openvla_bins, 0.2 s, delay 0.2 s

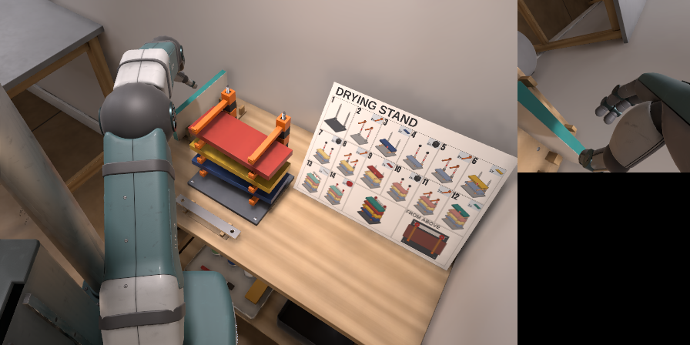R -200 -253 1081, 43 23 87, -71 -52 48, 47, tips 15 16 124, 24 77 125, 6 78 126. Base. Camera 874, 1 -61 -79

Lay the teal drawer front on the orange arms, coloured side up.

129 129 133 129 129 122 123 128 128 128 128 128 128 128 128 128 128 128 128
